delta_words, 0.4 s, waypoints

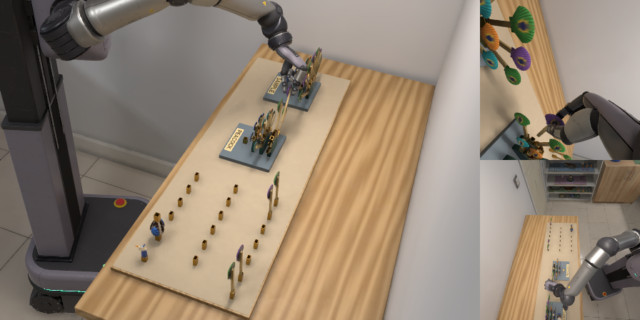R 181 862 1244, -17 88 -44, 92 -2 -39, 1, tips 13 29 104, 14 47 106, 6 38 53, -9 35 48. Base. Camera 1015, 4 67 74, 100 -6 0

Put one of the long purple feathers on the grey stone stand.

R left 2 down 5 tipaway 0 close 1t501512496i502488496m500500500r500499501 B500500500
